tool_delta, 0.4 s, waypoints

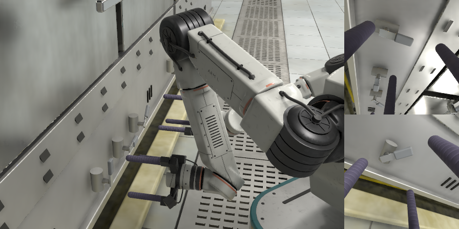R -22 654 1310, -98 0 21, 5 -96 26, 116. L -101 638 943, -98 0 21, -10 -87 -47, 116. Camera 915, 0 45 90, 100 0 0

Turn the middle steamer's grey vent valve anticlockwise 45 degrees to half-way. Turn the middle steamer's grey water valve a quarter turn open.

R500500484500500500500 L500500484500500500500
